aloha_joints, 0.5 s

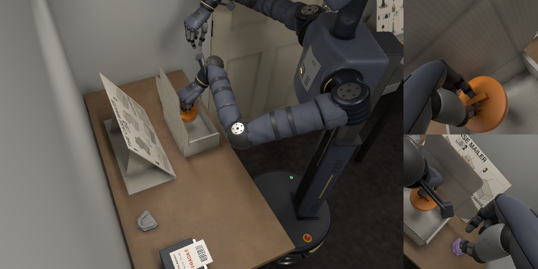R joints 74 60 -50 115 83 -82 17, 501 -221 342, 0 0 -100, 82 57 0, 5, tips 15 32 125, 16 61 126, 7 43 74, -10 40 66, -22 39 60. L joints 66 3 -77 88 28 -104 93, 548 -54 151, 0 0 -100, -94 -35 0, 0, tips 15 -37 124, 16 -58 125, 7 -45 62, -10 -42 56, -22 -41 51. Torso joints 790. Base. Camera 537 889 1068, -4 -66 -75, -100 4 1
[1.156, 0.054, -1.344, 1.540, 0.484, -1.820, 1.616, 0.00, 0.015, -0.037, 0.124, 0.016, -0.058, 0.125, 0.007, -0.045, 0.062, -0.010, -0.042, 0.056, -0.022, -0.041, 0.051, 1.297, 1.046, -0.870, 2.014, 1.450, -1.432, 0.291, 0.05, 0.015, 0.032, 0.125, 0.016, 0.061, 0.126, 0.007, 0.043, 0.074, -0.010, 0.040, 0.066, -0.022, 0.039, 0.060, 0.790, 0.000, 0.000, 0.000]

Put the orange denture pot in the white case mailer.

[1.088, 0.059, -1.387, 1.514, 0.425, -1.756, 1.641, 0.00, 0.016, -0.053, 0.118, 0.018, -0.043, 0.119, 0.007, -0.045, 0.062, -0.011, -0.042, 0.056, -0.021, -0.042, 0.051, 1.297, 1.045, -0.870, 2.013, 1.449, -1.432, 0.291, 0.05, 0.015, 0.032, 0.124, 0.015, 0.061, 0.125, 0.007, 0.043, 0.074, -0.010, 0.040, 0.066, -0.021, 0.038, 0.059, 0.790, 0.000, 0.000, 0.000]
